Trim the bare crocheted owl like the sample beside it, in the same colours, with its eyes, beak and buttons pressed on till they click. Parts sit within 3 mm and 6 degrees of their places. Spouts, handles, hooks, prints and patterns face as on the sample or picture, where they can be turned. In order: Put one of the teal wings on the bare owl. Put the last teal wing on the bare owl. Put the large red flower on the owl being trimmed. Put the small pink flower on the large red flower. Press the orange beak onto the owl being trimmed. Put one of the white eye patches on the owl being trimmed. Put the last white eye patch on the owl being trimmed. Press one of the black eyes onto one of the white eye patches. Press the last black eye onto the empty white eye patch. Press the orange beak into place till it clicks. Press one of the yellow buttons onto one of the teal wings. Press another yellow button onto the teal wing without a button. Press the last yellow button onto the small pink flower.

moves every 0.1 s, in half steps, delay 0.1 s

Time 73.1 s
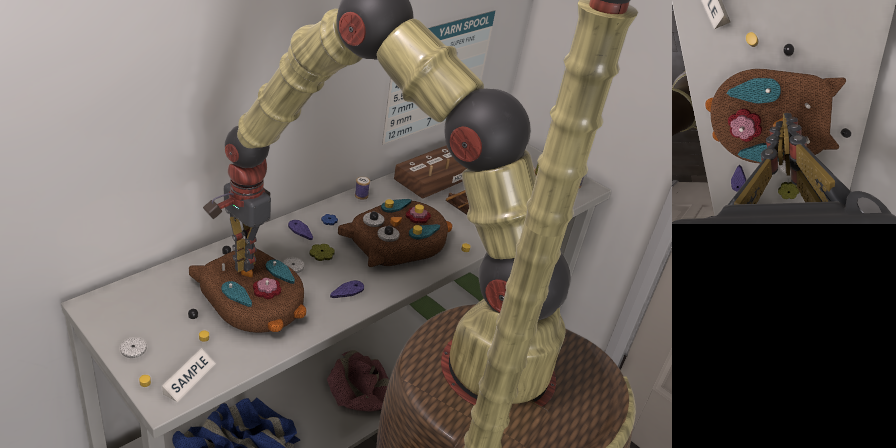C536 R471751553500600500431500573000e522601509

R505530497
R505538497
R505542497
R505544497
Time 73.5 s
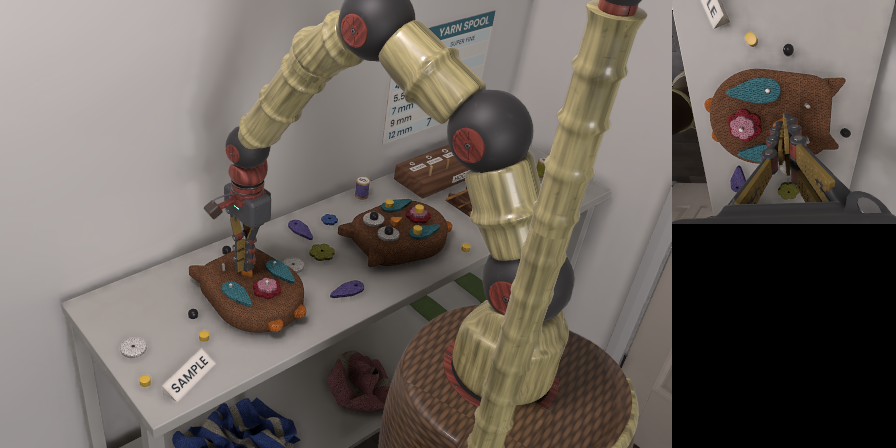C536 R471751553500600501431499573000e521602510

hold
hold
R505550497
R505556497
R505558497
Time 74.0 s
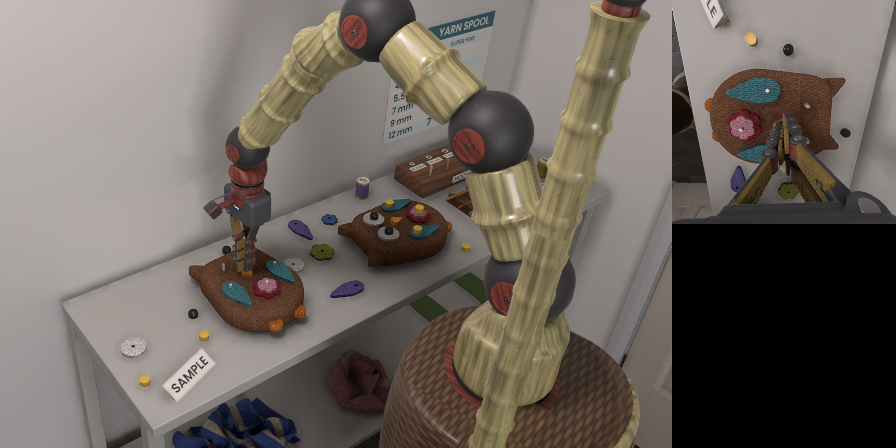C536 R471751553500600501431499573000e521603510

hold
hold
R505540497
R505522497
